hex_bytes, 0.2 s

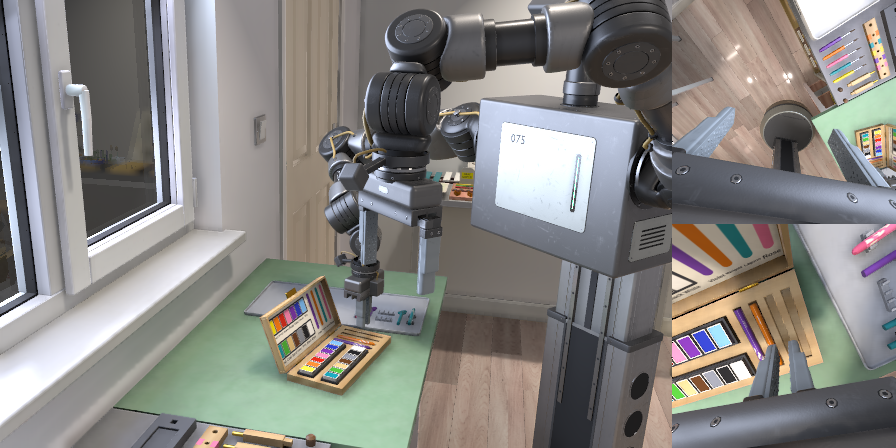R 79 690 1477, 0 100 0, 56 0 83, 13. L 81 298 795, 0 100 0, -53 0 85, 110. Base. Camera 756, 1 29 96, 100 -2 0

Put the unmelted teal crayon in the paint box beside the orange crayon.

7DF9087D38048069BADBD800800800800800800000800800800
